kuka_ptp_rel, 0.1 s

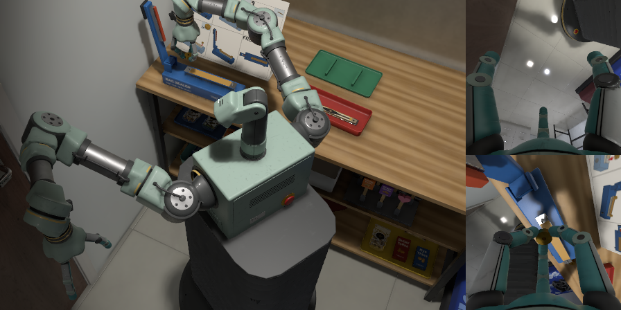R joints 106 18 -106 56 -106 110 -61, 630 -159 931, 0 0 -100, -48 -88 0, 21, tips 0 -17 146, 16 9 147, -17 9 146. L joints 116 31 45 124 10 125 58, 47 504 1051, 0 0 -100, 0 -100 0, 142, tips 0 82 147, 71 -41 147, -71 -41 147. Torso joints 242. Camera -587 496 2187, 49 -34 -80, -57 -82 1

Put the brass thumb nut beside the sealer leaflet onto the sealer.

R: PTP_REL {A1 -0.75, A2 -0.02, A3 0.16, A4 0.15, A5 -0.14, A6 -0.75, A7 0.58}
R: GRIP(5.6)
